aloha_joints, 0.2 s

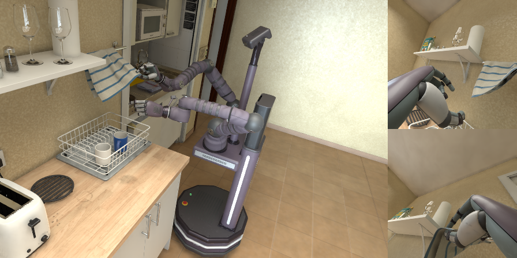R joints -25 47 46 94 -18 -54 -25, 501 407 468, 43 90 -2, 5 0 100, 0, tips 13 32 140, 15 47 142, 7 37 66, -9 36 58, -23 35 52. L joints -23 -50 -39 132 27 -25 -25, 425 540 342, 95 -2 -31, -19 -81 -56, 32, tips 15 -8 140, 15 -76 141, 7 -35 80, -9 -32 71, -22 -32 63. Torso joints 528. Camera -258 1586 933, 28 -83 -48, -91 -39 15
[-0.407, -0.870, -0.673, 2.312, 0.469, -0.442, -0.442, 0.28, 0.015, -0.008, 0.140, 0.015, -0.076, 0.141, 0.007, -0.035, 0.080, -0.009, -0.032, 0.071, -0.022, -0.032, 0.063, -0.435, 0.824, 0.802, 1.641, -0.319, -0.947, -0.431, 0.00, 0.013, 0.032, 0.140, 0.015, 0.047, 0.142, 0.007, 0.037, 0.066, -0.009, 0.036, 0.058, -0.023, 0.035, 0.052, 0.528]

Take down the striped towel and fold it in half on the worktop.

[-0.602, -0.992, -0.741, 2.365, 0.366, -0.632, -0.371, 0.28, 0.015, -0.009, 0.140, 0.015, -0.076, 0.141, 0.007, -0.035, 0.080, -0.009, -0.032, 0.070, -0.022, -0.032, 0.063, -0.556, 0.767, 0.824, 1.562, 0.008, -0.863, -0.559, 0.00, 0.017, 0.051, 0.133, 0.019, 0.028, 0.132, 0.007, 0.037, 0.066, -0.009, 0.036, 0.058, -0.023, 0.035, 0.052, 0.528]
